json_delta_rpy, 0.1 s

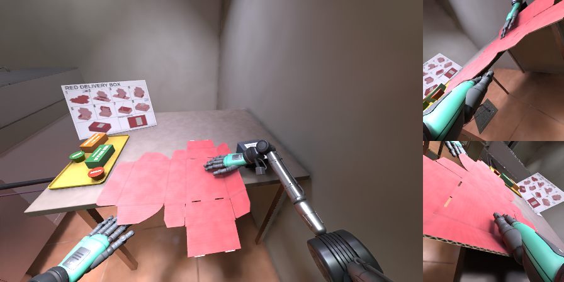R 574 -174 793, 8 13 -99, 37 92 15, 30, tips 55 104 74, 27 143 97, 4 154 101, -17 145 98, -40 123 85. L 364 227 761, 27 -13 -95, -86 42 -30, 28, tips 56 -104 74, 26 -141 100, 4 -153 102, -18 -145 98, -40 -123 85. Base. Head -10 26. Camera 156 -16 1286, 81 -16 -56, -18 -98 3

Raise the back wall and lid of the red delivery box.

{"right": {"grip": 0.15}, "left": {"position": {"x": 3.4, "y": -1.0, "z": 15.4}, "rotation": {"roll": -0.1, "pitch": -0.3, "yaw": -1.7}}}
